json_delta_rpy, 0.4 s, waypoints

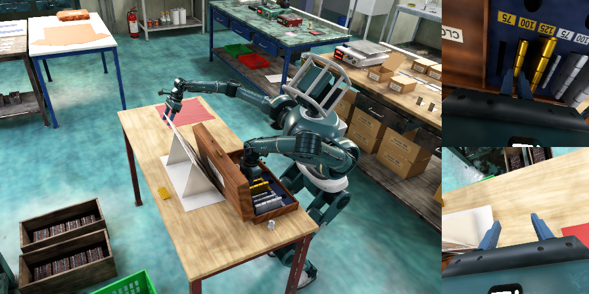R 562 -516 143, 46 9 -88, 2 -100 -9, 64. L 354 24 60, 0 -1 -100, 1 100 -1, 11. Base. Camera 965 970 1066, -36 -73 -58, -90 43 2

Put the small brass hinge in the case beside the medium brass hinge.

{"right": {"position": {"x": -0.2, "y": 0.0, "z": 0.3}}, "left": {"position": {"x": -0.6, "y": 0.8, "z": -6.0}, "rotation": {"roll": 0.0, "pitch": 0.1, "yaw": 0.0}, "grip": 0.00}, "base": {"forward": -0.1, "left": -0.1, "turn_left": 0.0}}
